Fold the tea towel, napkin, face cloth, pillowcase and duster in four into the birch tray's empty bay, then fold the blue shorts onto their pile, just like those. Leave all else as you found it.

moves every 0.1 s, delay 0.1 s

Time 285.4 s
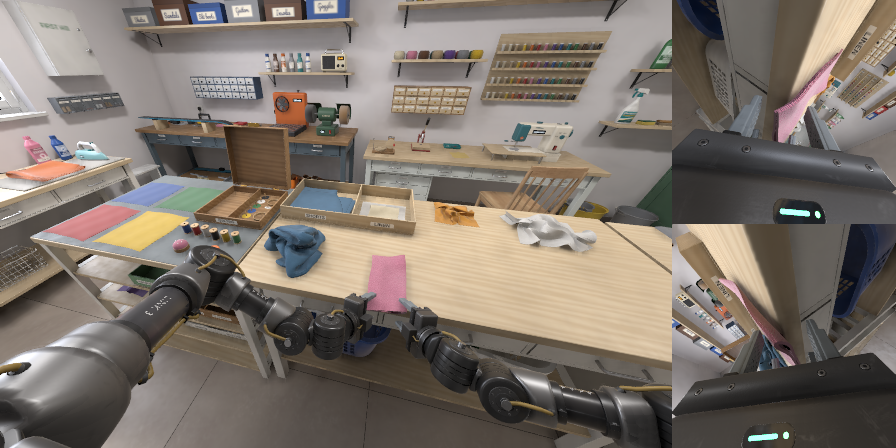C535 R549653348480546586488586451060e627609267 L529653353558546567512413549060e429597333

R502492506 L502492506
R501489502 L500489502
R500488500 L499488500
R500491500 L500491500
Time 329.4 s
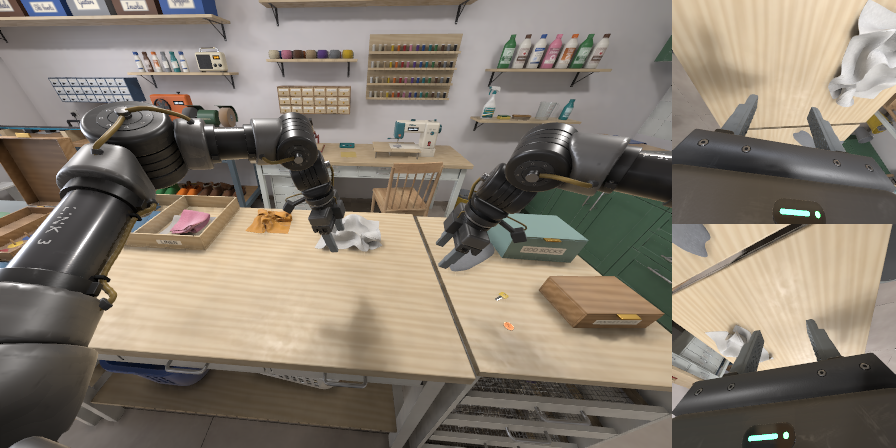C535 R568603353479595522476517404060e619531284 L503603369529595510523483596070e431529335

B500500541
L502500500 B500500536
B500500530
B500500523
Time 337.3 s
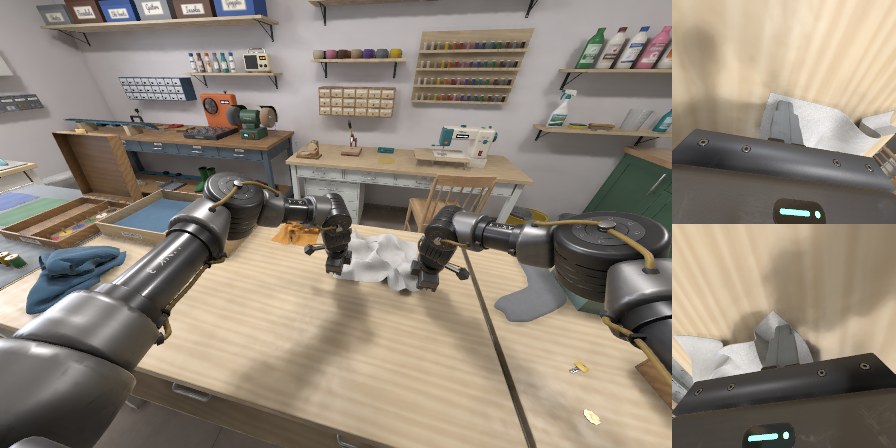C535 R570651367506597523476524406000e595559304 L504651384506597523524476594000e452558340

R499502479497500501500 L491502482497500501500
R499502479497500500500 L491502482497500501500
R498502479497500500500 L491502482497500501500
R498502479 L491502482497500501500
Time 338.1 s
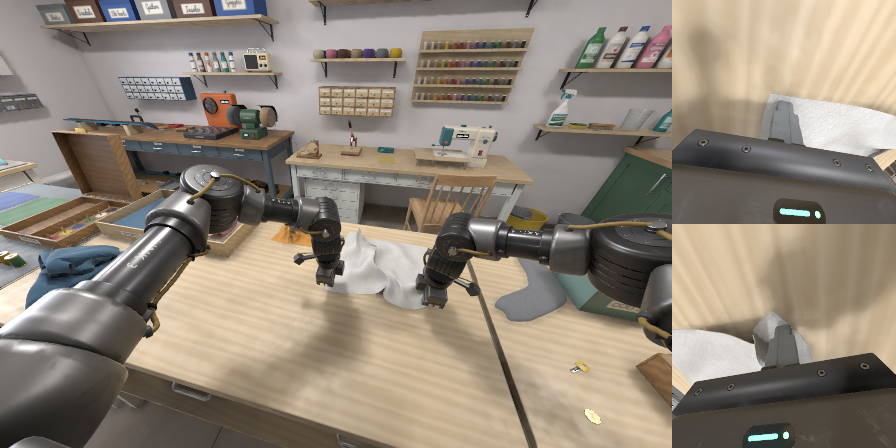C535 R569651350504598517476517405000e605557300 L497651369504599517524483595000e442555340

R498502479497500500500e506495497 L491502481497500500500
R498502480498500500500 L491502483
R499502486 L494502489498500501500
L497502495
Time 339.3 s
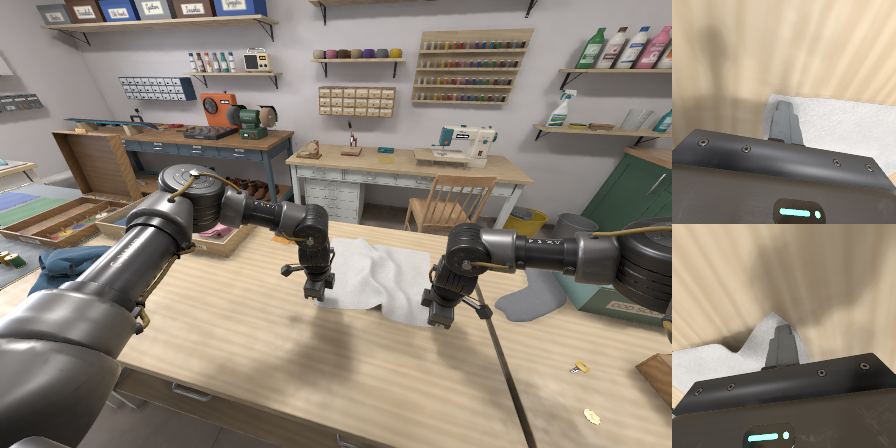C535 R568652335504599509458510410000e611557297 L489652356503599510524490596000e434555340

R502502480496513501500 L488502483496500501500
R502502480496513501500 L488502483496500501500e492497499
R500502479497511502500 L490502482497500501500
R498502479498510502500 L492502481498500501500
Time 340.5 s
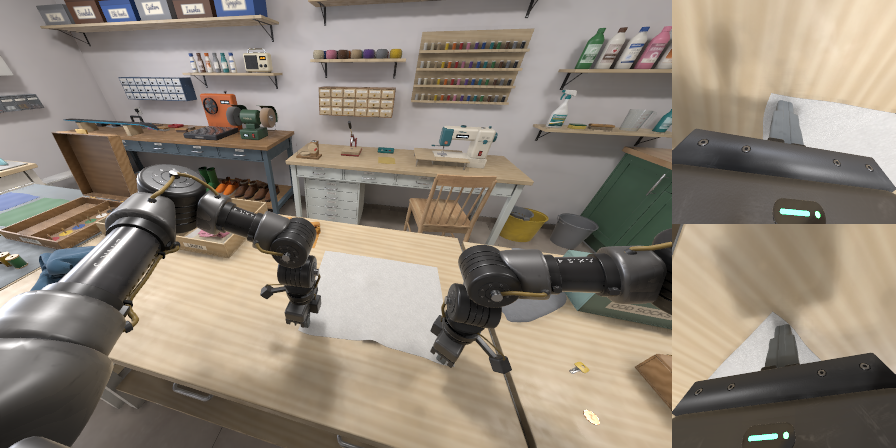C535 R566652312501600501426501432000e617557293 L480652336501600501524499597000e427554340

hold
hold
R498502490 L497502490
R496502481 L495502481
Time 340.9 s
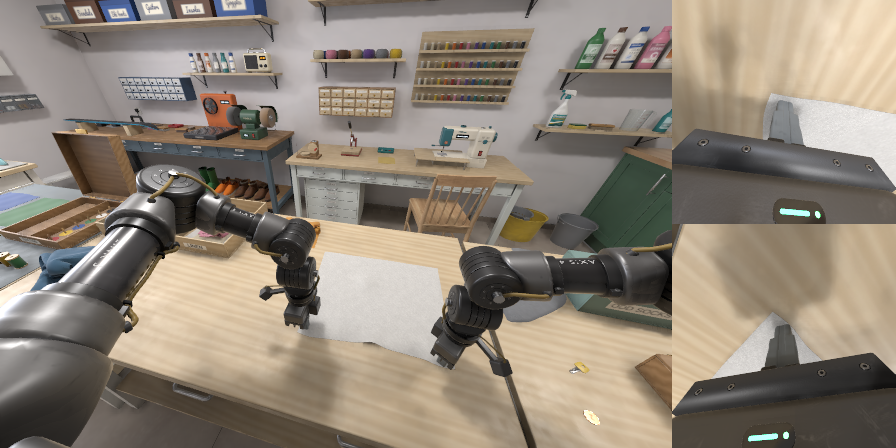C535 R566652311500600500425500433000e617557293 L480652335500600501524499597000e426554340

R495502475 L493502474
R495502475 L493502474
R495502476 L493502475
R495502476e497499502 L493502475
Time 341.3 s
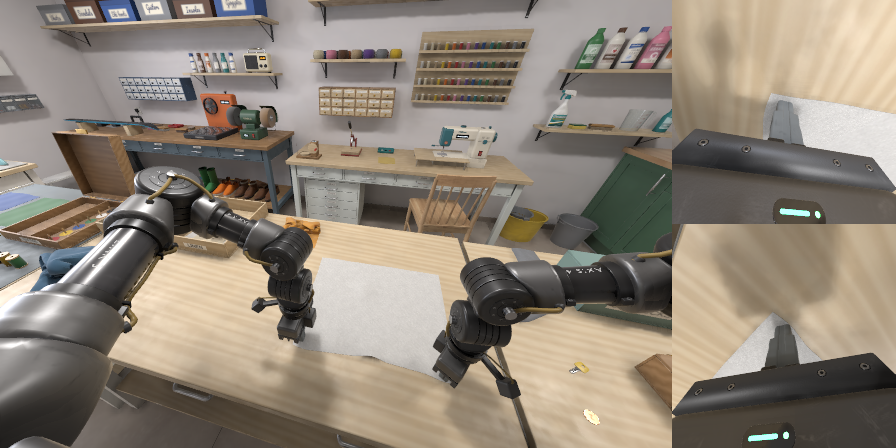C535 R564652302500600500425500433000e618558293 L477652326501600501524499597000e425555340

R495502474e495499503 L492502474
R495502473e496501503 L492502474
R494502473 L493502474
R494502473e490499506 L494502474
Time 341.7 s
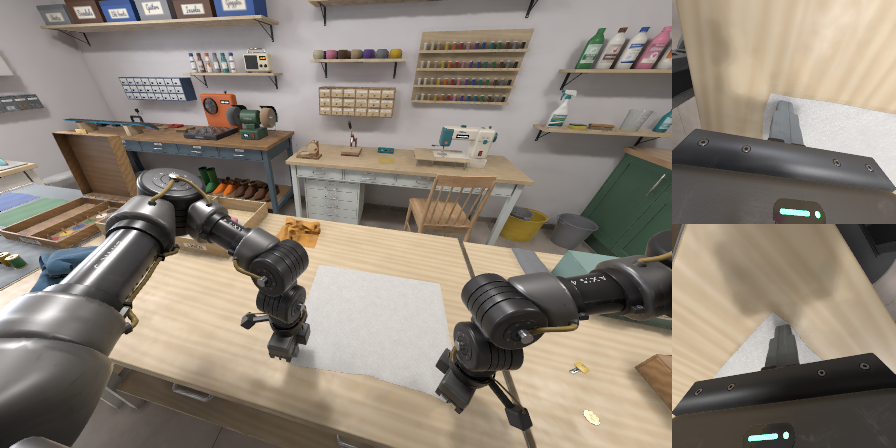C535 R561652293500600500425500434000e616558294 L474652316501600501524499597000e426556340

R494502473e486493508 L494502473
R494502475e483493509 L494502475
R496501483e488498506 L495502483
Re497502502
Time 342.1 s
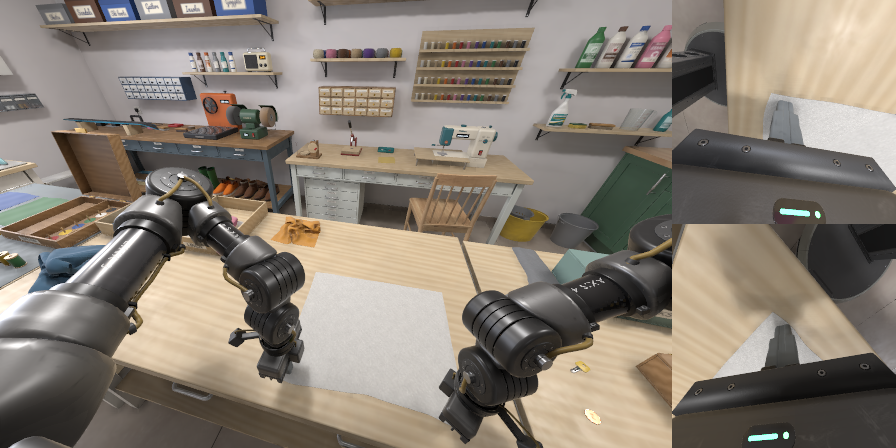C535 R559652283500600500425500433000e611555296 L472652307501600501524499597000e429556340

R500502498
hold
hold
R500487502 L501488502
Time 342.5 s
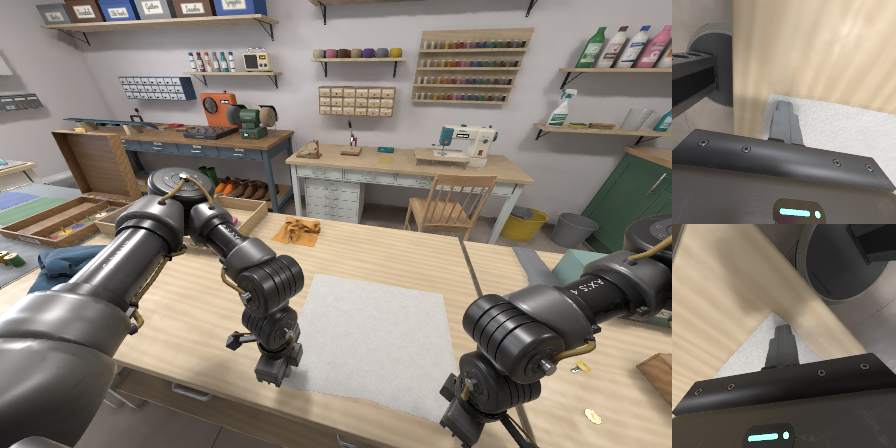C535 R559651282500600500425500433000e611555297 L472651306500600501525499597000e430556340

R500474504500498500510 L502475505500501501510e499472498
R497474506500492500509 L507474512500505500509e497470497
R492484504500485500515 L511484517500510500515
R489491504500481500500 L513491522500514500500
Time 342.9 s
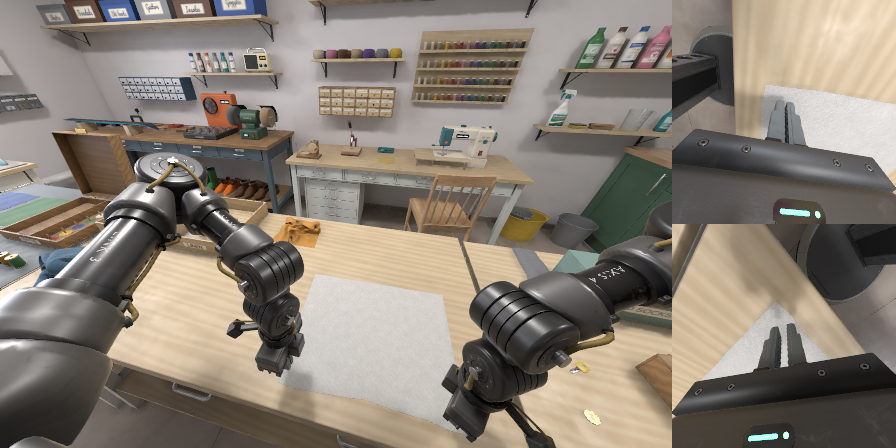C535 R558644284500600500430500429008e611548296 L473644309500600500529499596008e429549340

R488492506500481500515 L513492523500515500515
R489493506500481500500 L514492523500514500500
R489492505500481500507 L514492522500514500508
R489492504500481500500 L514492521500514500500
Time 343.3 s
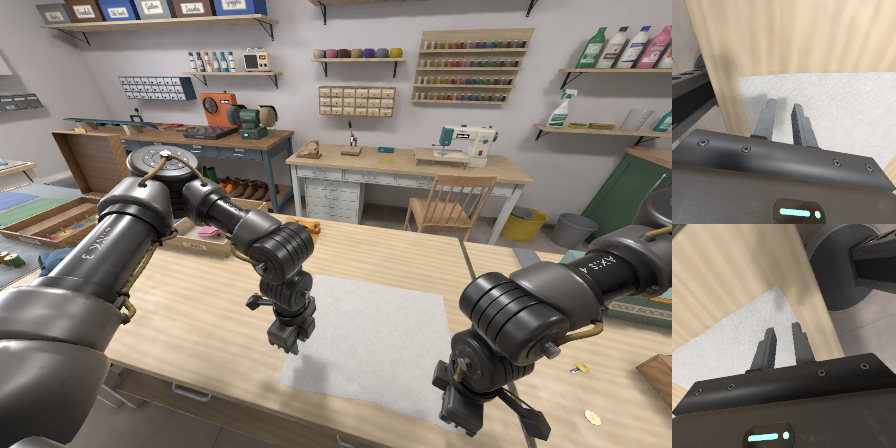C535 R553641285500600500452500413029e607545297 L479641318500600500547500588029e429546338

R490492504500481500507 L514492521500514500507
R489493505500480500500 L514492522500514500500
R489492505500480500508e488491502 L514492522500514500508
R489492505500480500500e489490502 L514492522501514500500
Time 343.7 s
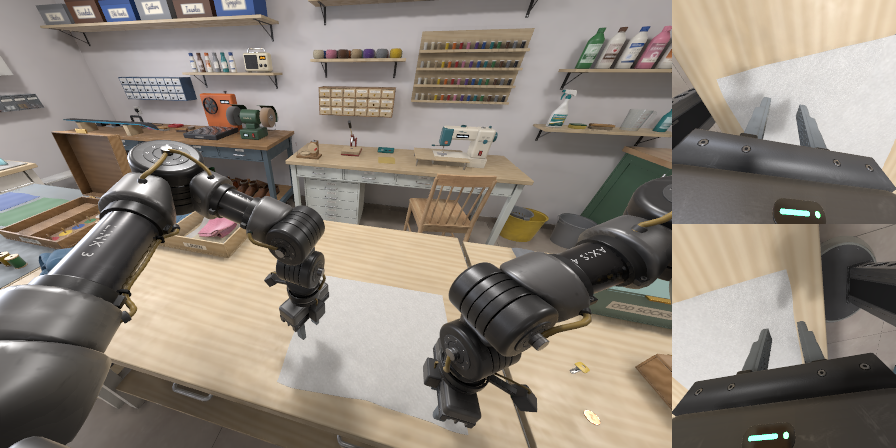C535 R549637288500600500480500402045e602542299 L485637327500600500565500576045e431543338

R489492504500481500507 L514492522501514500507
R489492504500481500500 L514492521500514500500
R489492505500481500508 L514492522500514500508
R489492505500481500500 L514492522500514499500
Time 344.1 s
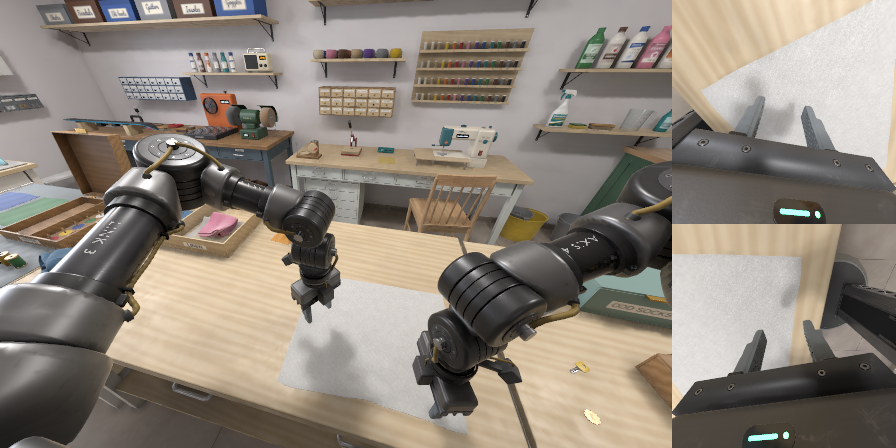C535 R545634289500600500504500400059e599539300 L490634335500600500577500564058e435541338

R489493505500481500503 L514493522500514499503e513491498
R487496503500481500500 L517496519501514500500e518494499
R486500503500481500503 L521500516501514500503e523498499
R485502502500480500500 L524503514500514500500
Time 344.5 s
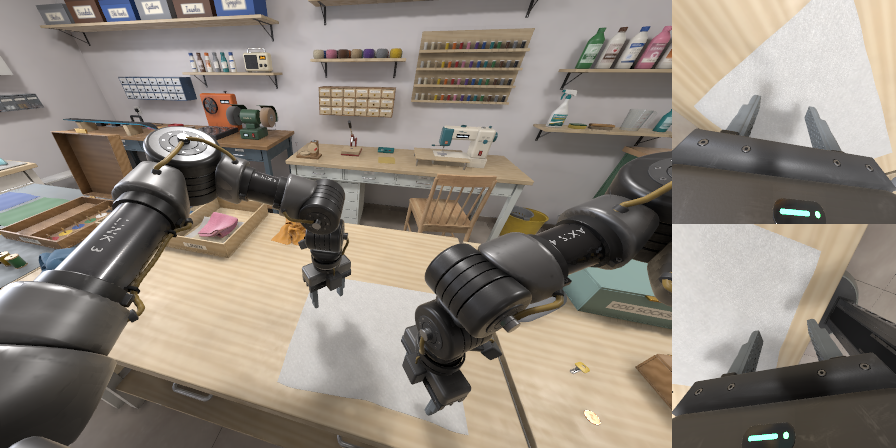C535 R540632291500600500530500405066e595538301 L497632343500600500588500547066e440539338

R485503503500480501503 L523503514500514500503
R484502503500481501500 L523502514500514500500
R484503502500481500503 L523502514501514500503
R484502502500481500500 L524502514501514499500
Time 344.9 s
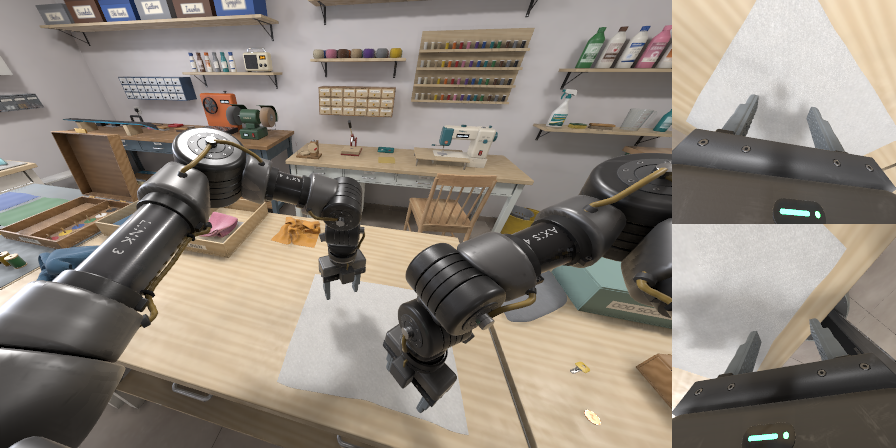C535 R533633292500600500557500418072e587539303 L507633349500600500596500527072e453539337

R484502503500481500504 L524502514501514499504
R485502503500481500500 L523502515500514500500
R485503503500481500503e483499503 L523502515500514500503
R485503502500481501500 L523502514500514500500
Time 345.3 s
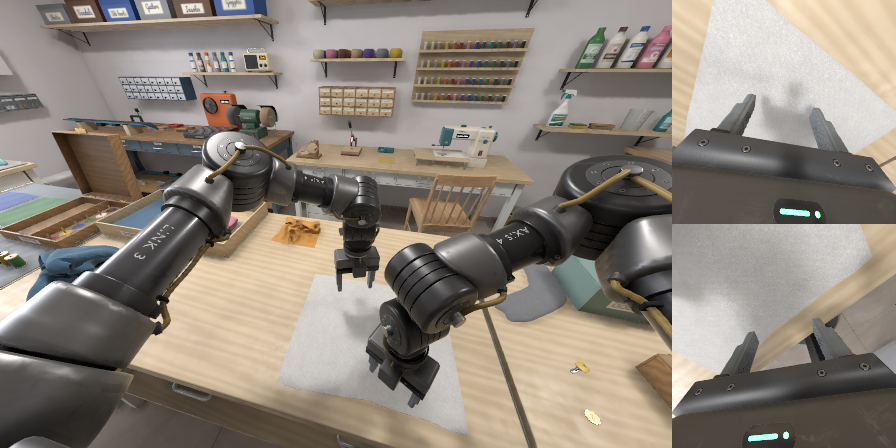C535 R528634293500600500575500434079e582540305 L516634354500600500600500510079e461540335

R484502502501481500503 L523502514501514500503
R484502502501480500500 L523503514500514500500
R484502503500480500503 L523503515500514500503
R484502503500481500500 L523503515500514500500
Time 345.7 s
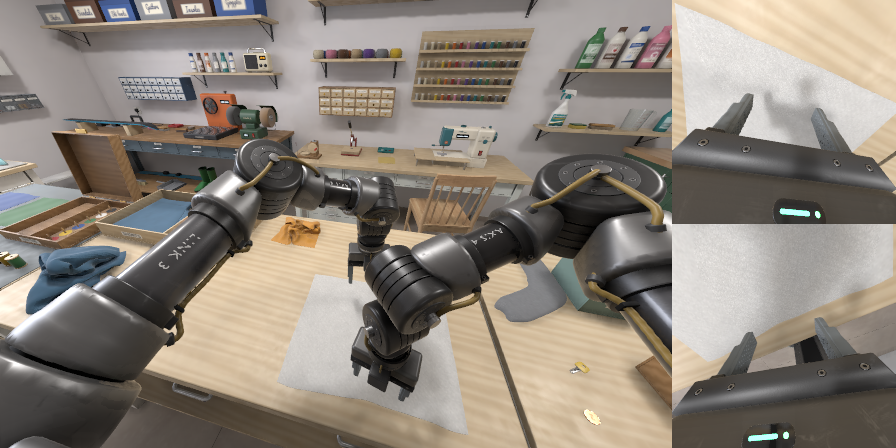C535 R521635295500600500590500456085e575540306 L525635360500600499600500490085e473542332

R486502502500482500500 L522502514501513500500
R491501501500488501500 L515501508501508499500
R496501500 L506500503
R499500500
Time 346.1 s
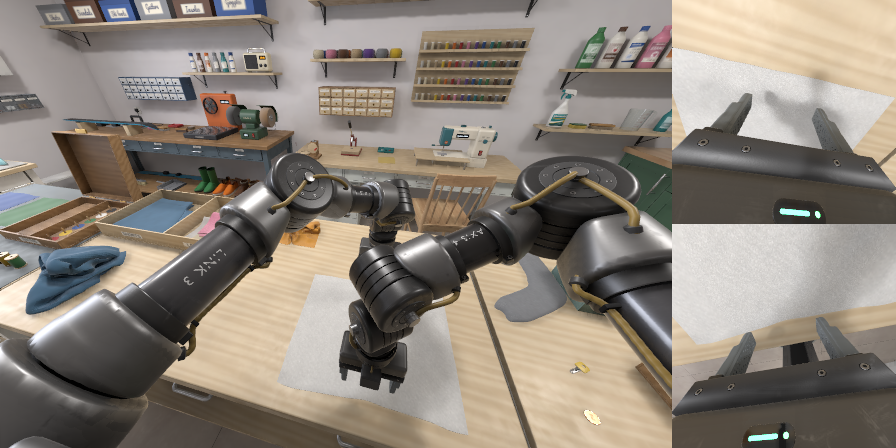C535 R517636296500600500597500476085e570541307 L532636364500600500597500476085e484546327

L499500500500500500500
hold
hold
hold
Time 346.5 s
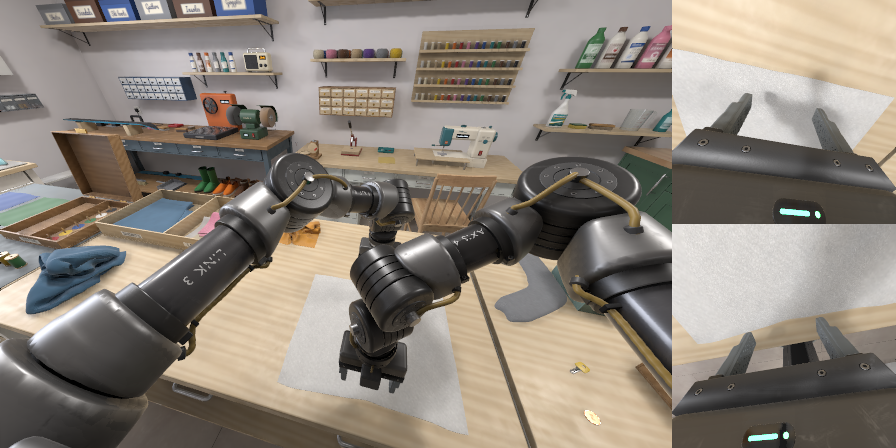C535 R517636295499600500597501476085e571541306 L532636364500600500597500476085e484546327

R501513502 L501512501500501500500
R501526504500501499500 L501525503e506527501
R502534505500502500500 L501535504500502500500
R502532506500502500500 L501533505
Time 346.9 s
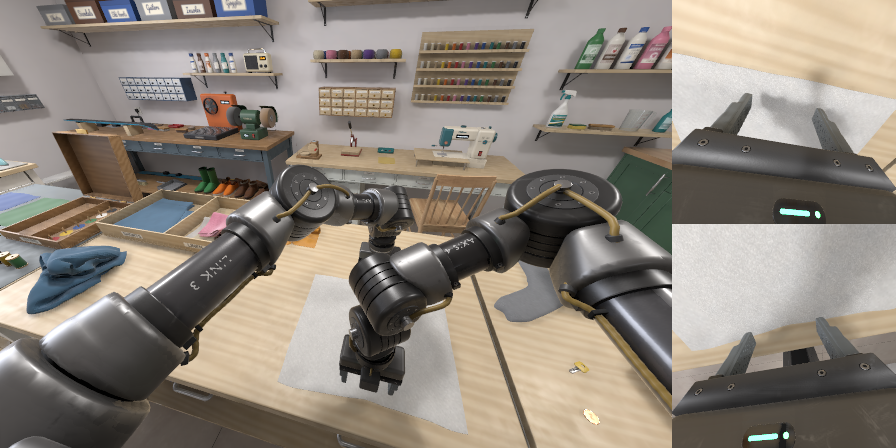C535 R517643297500600500597500475085e570545308 L533643365501600500597499475085e485551327

R502523503 L501523503
R500513500 L501513501
R499507499 L500507499
R499507500 L500506499
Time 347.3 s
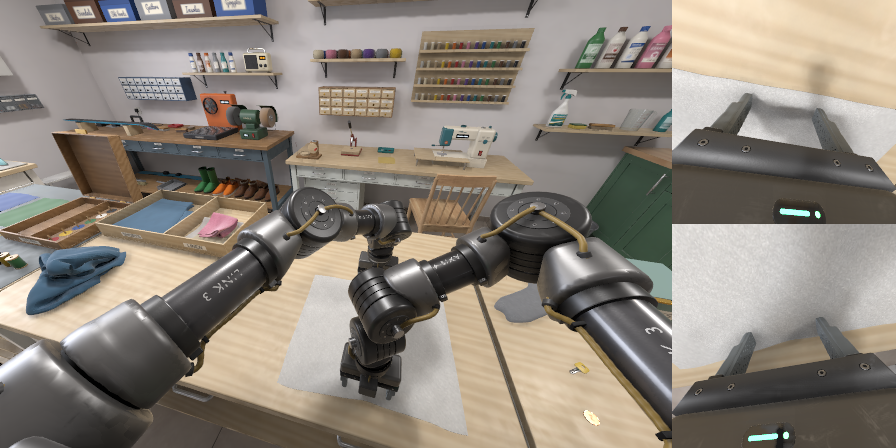C535 R517651298500600500596500474085e570554309 L533651366500600500596500474085e488560326

L500504500
L500503501
L500502500500501500500
R501501500
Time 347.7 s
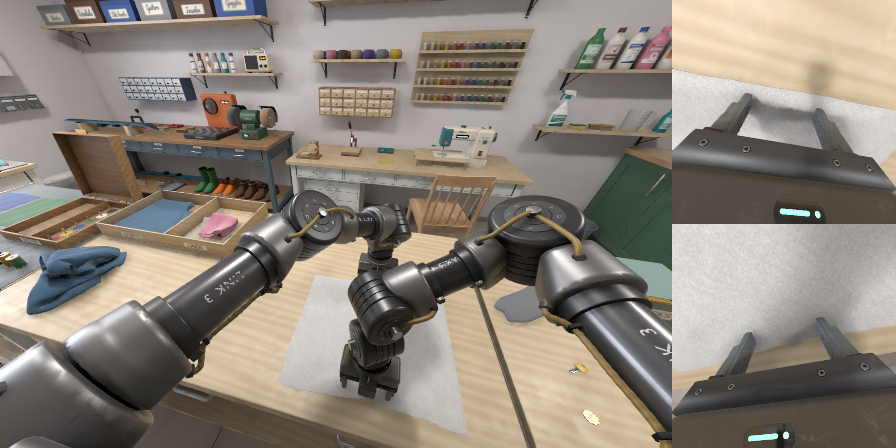C535 R517653298500600500596500474085e570555309 L533653366500600500596500474085e488561326

hold
R501501500500500500495 L500501501500500500495
hold
hold
hold
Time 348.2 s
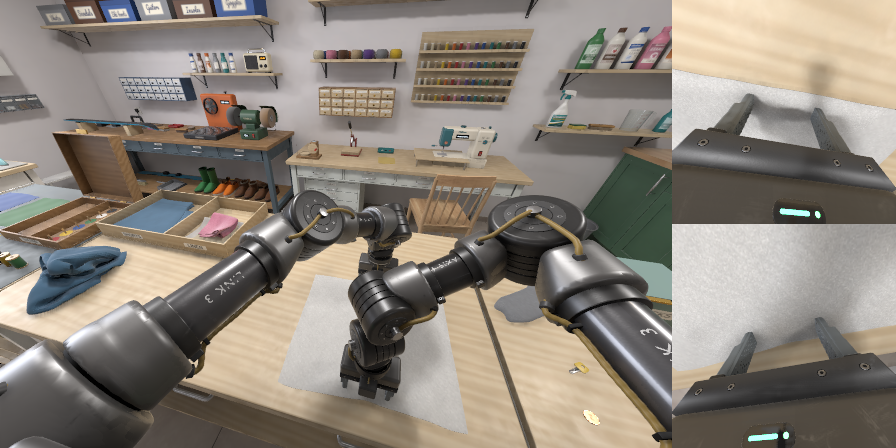C535 R517652298500600500596500474080e570555309 L533652366500600500596500473080e488561326

R500501500500500500497 L500502500500500500497
hold
hold
hold
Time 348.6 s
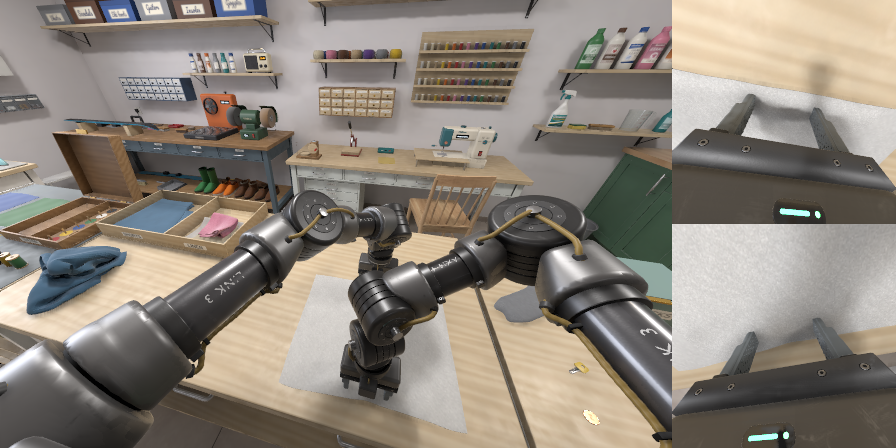C535 R517652298500600500596500474077e570555309 L533652366500600501596500473077e488561326

R500501500500500500496 L500501500499500500496
hold
L500502500500500500500
hold
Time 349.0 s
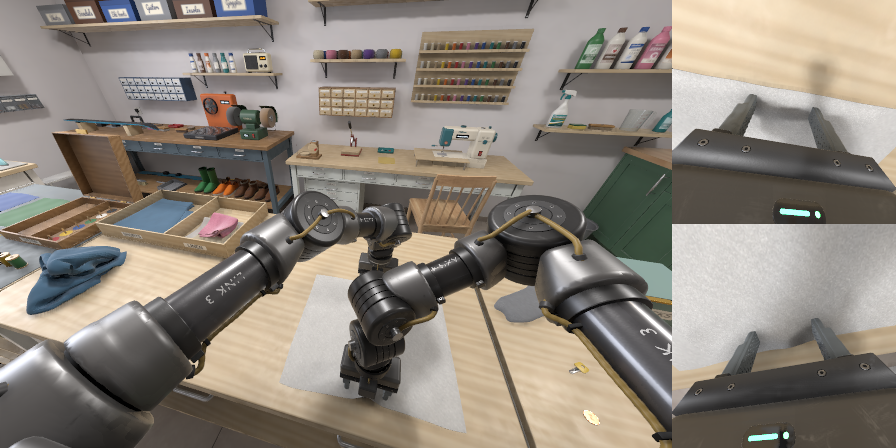C535 R517652298500600500596500474074e570555309 L533652366500600500596500473073e489561326

R500501500500500500496 L500501500500500500496
hold
hold
hold
R500501500500500500496 L500502500500500500496
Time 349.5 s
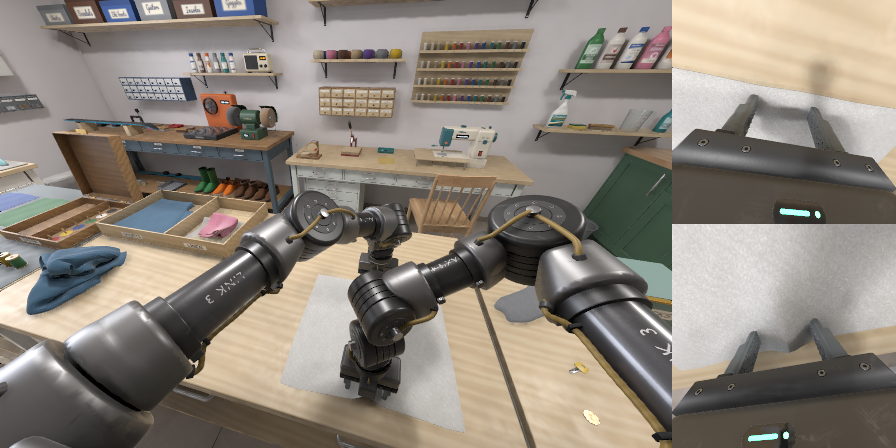C535 R517652298500600500596500474070e570555309 L533652366500600500596500473070e489561326

hold
hold
hold
R500501501500500500496 L500501500500500500496
hold
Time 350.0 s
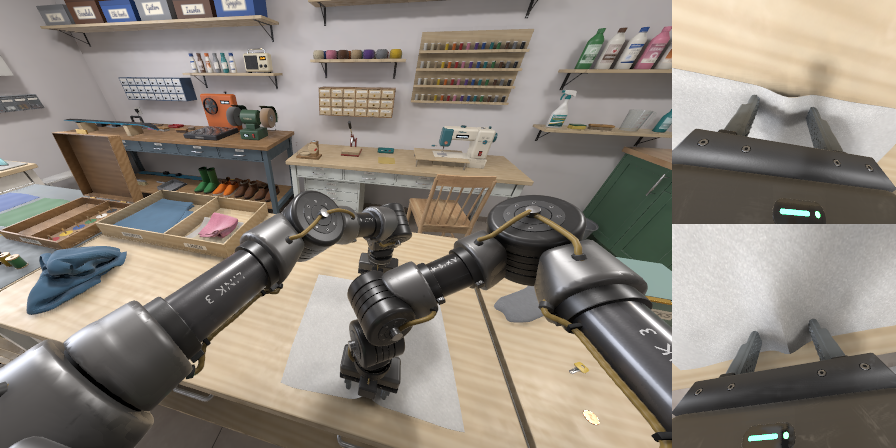C535 R517652298500600501596500474062e570555309 L533652366500600500596500473062e489561326

hold
hold
R501501500500500500497 L500502500500500500497
hold
hold
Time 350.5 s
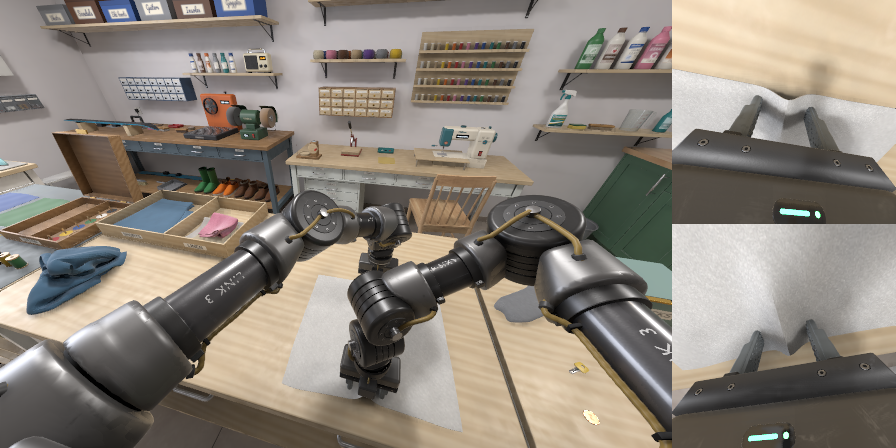C535 R517652298500600501596500474059e570555309 L533652366500600500596500473059e489561326

hold
R500501500500500500496 L500501500500500500495
hold
hold
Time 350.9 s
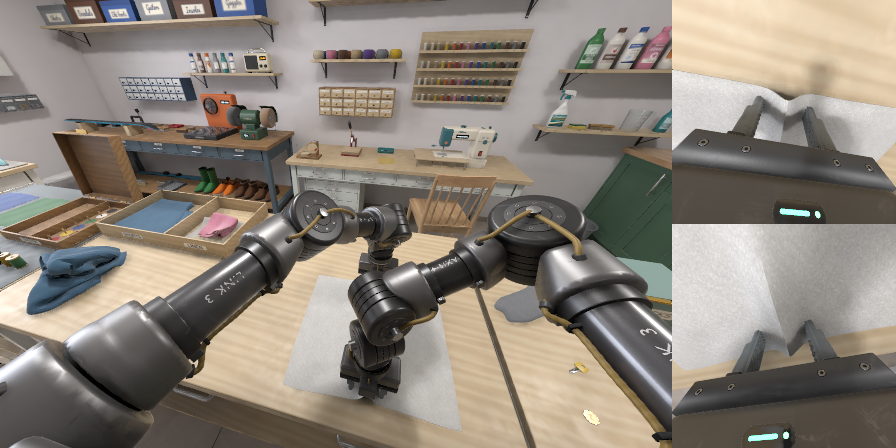C535 R517652298500600501596500474055e570555309 L533652366500600500596500473054e488561326

hold
R500501500500500500496 L500502500500500500497
hold
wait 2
R500501500499500500496 L500501500499500500496
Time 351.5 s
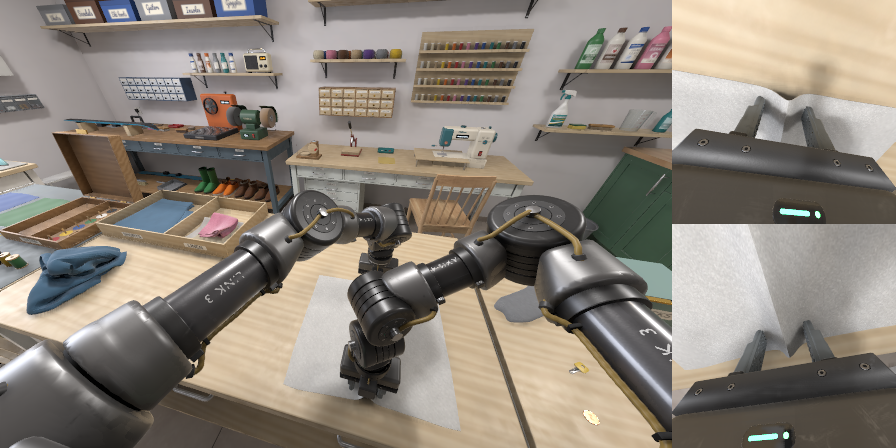C535 R517652298500600501596500474051e570555309 L533652366500600501596500473051e488561326

hold
hold
hold
R501501500500500500496 L500502500500500500496
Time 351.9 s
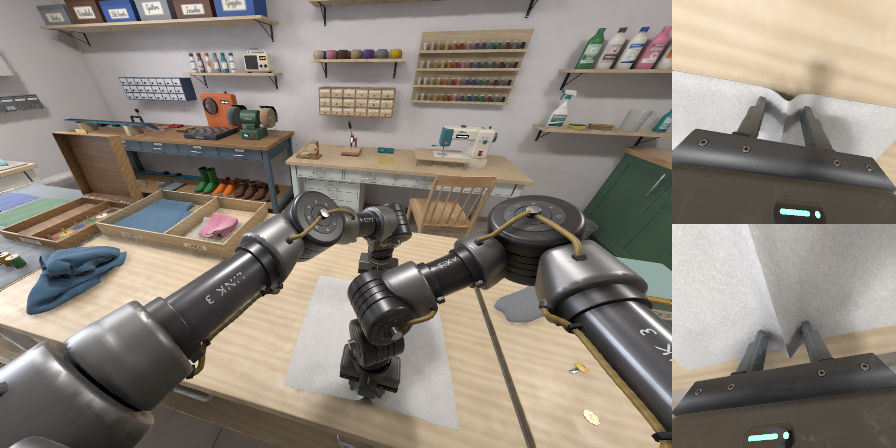C535 R517652298500600500596500474047e570555309 L533652366500600500596500473048e489561326

hold
hold
hold
R500501501500501500497 L500501500500500500496
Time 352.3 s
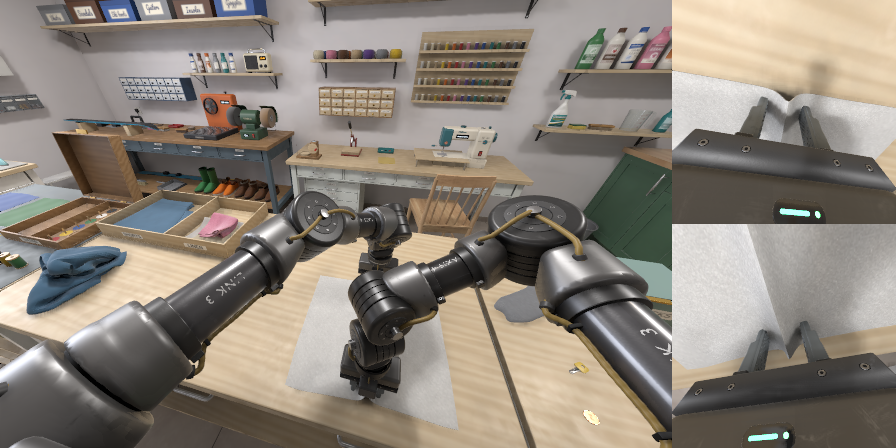C535 R517652298500600500596500474043e570555309 L533652366500600500596500473044e489561326

hold
R500501500500500500500
hold
R500501500500500500496 L500502500500500500496
hold
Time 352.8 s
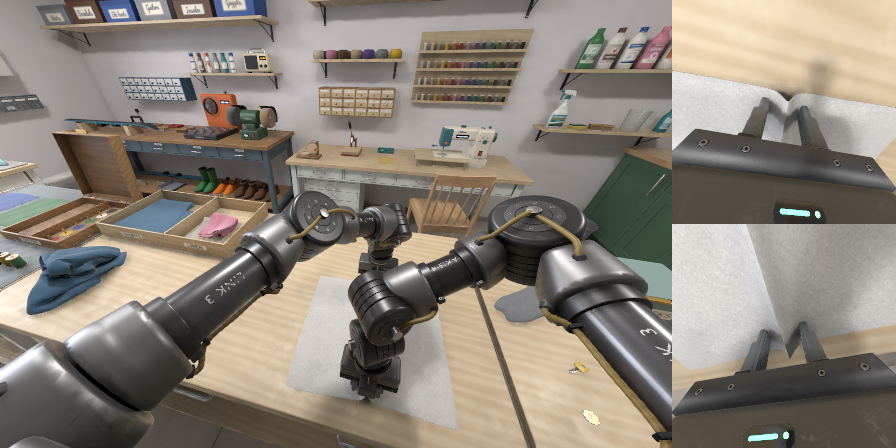C535 R517652298500600500596500473040e570555309 L533652366500600500596500473040e489561326

hold
hold
R500501500500500500496 L500501500500500500496
hold
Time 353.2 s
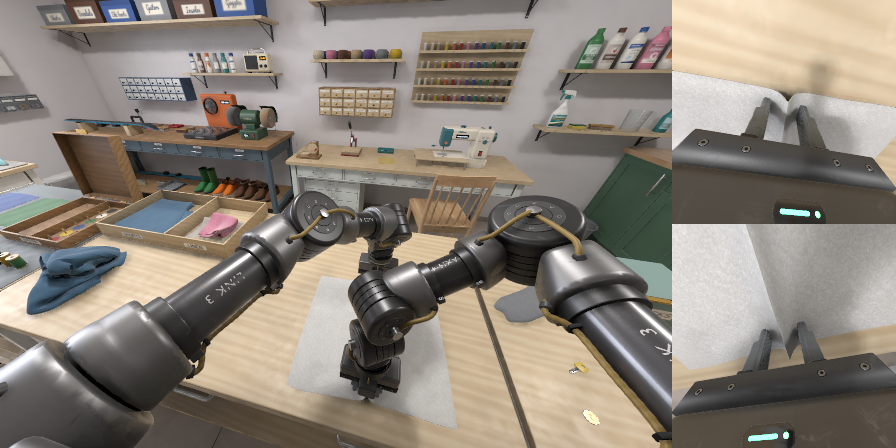C535 R517652298500600500596500473033e570555309 L533652366500600500596500473032e489561326

hold
hold
R501501500500500500496 L500502500500500500497
hold
hold
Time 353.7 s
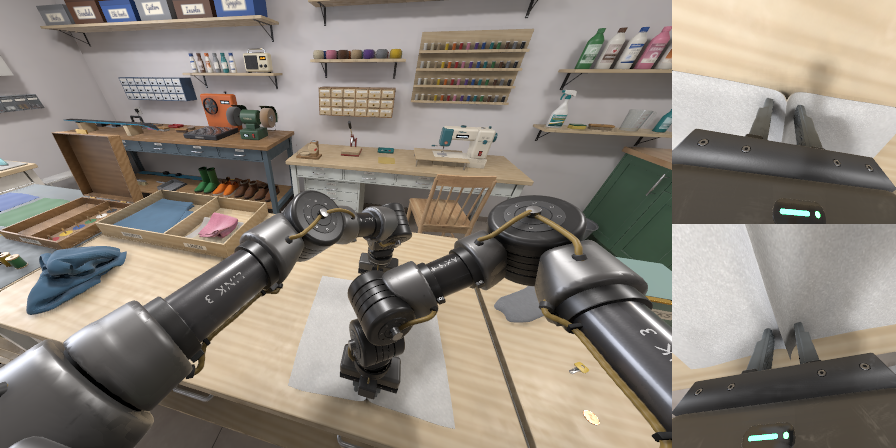C535 R517652298500600500596500473029e570555309 L533652366500600500596500473029e489561326

hold
R500501500500500500496 L500501500500500500495
hold
hold
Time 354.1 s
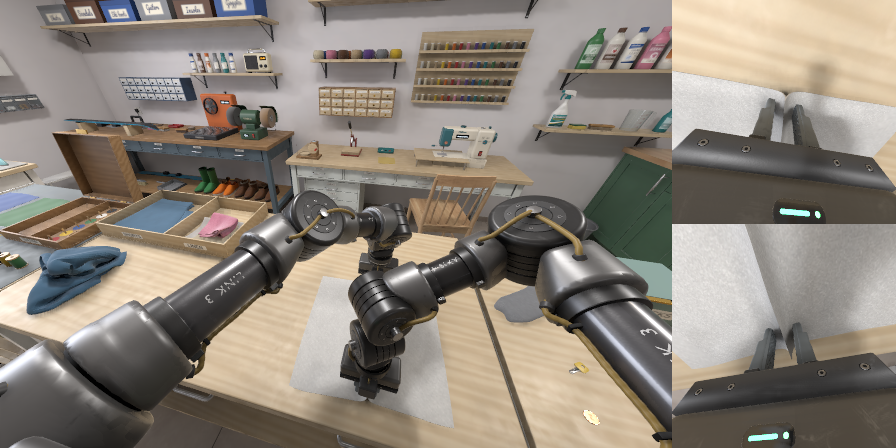C535 R517652298500600500596500473025e570555309 L533652366500600500596500473025e488561326

hold
R500501501500500500497 L500502500500500500497
hold
hold
hold
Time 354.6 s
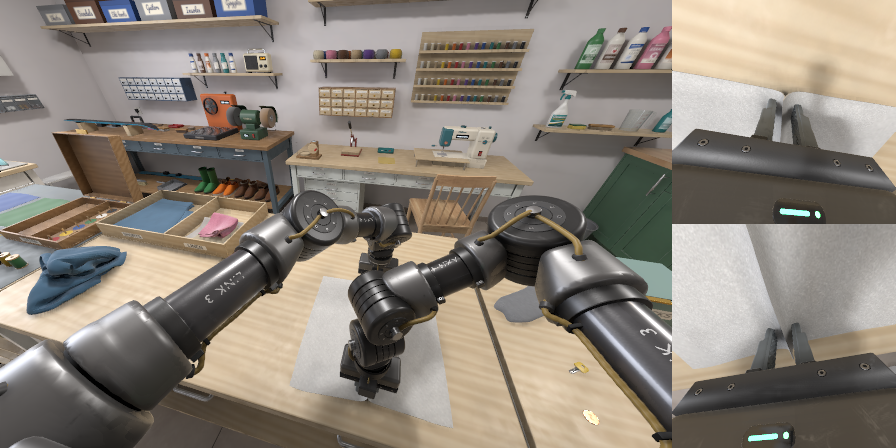C535 R517652298500600500596500473022e570555309 L533652366500600501596500473022e488561326

R500501500500500500496 L500501500499500500496
hold
hold
hold
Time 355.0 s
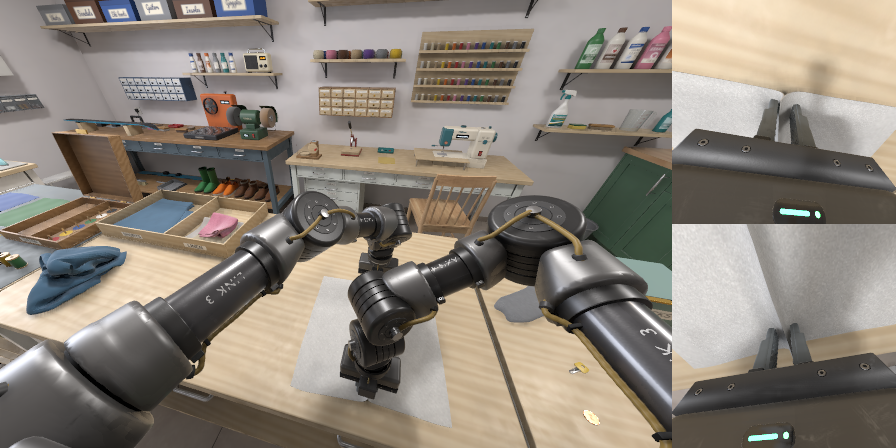C535 R517652298500600500596500473018e570555309 L533652366500600500596500473018e489561326

R500501500500500500496 L500502500500500500496
hold
hold
hold
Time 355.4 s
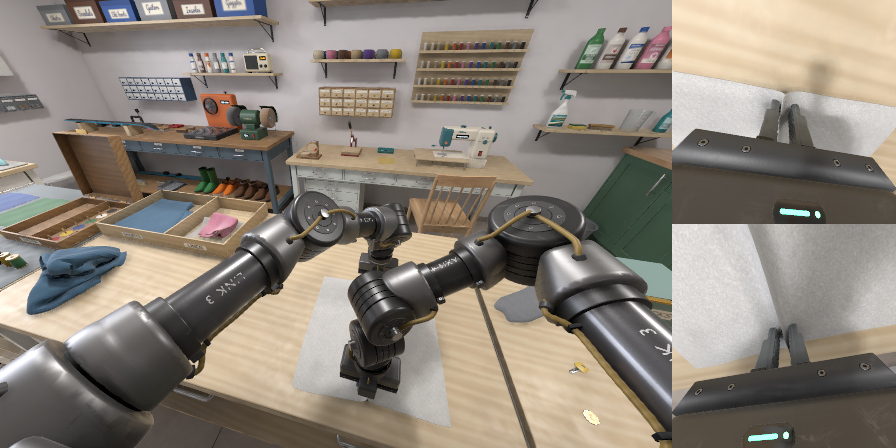C535 R517652298500600501596500473014e570555309 L533652366500600500596500473014e489561326

R501501500500500500496 L500501500500500500496
hold
hold
hold
